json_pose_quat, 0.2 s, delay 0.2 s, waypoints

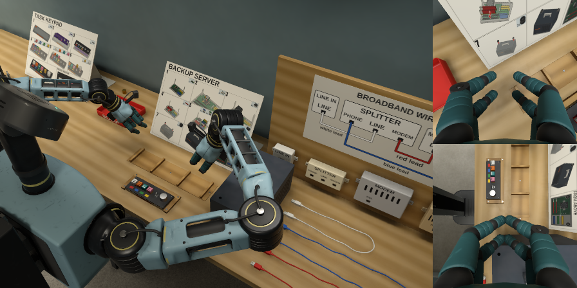R 454 -148 1010, -2 39 -92, 100 0 -2, 0, tips 19 -6 130, 19 7 131, -19 6 130, -19 -7 130. L 579 226 906, 43 -28 -86, -53 -85 1, 26, tips 19 21 131, 19 -21 131, -19 -21 131, -19 21 131. Base. Camera -215 -634 1872, 61 39 -69, 54 -84 0
{"right": {"position": [0.454, -0.148, 1.010], "rotation": [0.147, -0.694, -0.692, -0.135], "gripper": 0.000, "thumb": [0.019, -0.006, 0.130], "index": [0.019, 0.007, 0.131], "middle": [-0.019, 0.006, 0.130], "ring": [-0.019, -0.007, 0.130]}, "left": {"position": [0.579, 0.226, 0.906], "rotation": [0.079, 0.927, -0.263, 0.255], "gripper": 0.026, "thumb": [0.019, 0.021, 0.131], "index": [0.019, -0.021, 0.131], "middle": [-0.019, -0.021, 0.131], "ring": [-0.019, 0.021, 0.131]}, "base": [0.000, 0.000, 0.000]}

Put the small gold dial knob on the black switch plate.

{"right": {"position": [0.454, -0.147, 1.010], "rotation": [0.147, -0.693, -0.692, -0.137], "thumb": [0.019, -0.003, 0.130], "index": [0.019, 0.004, 0.129], "middle": [-0.019, 0.003, 0.129], "ring": [-0.019, -0.004, 0.129]}, "left": {"position": [0.672, 0.306, 0.909], "rotation": [0.017, 0.958, -0.062, 0.280], "gripper": 0.027}, "base": [0.000, 0.001, 0.000]}
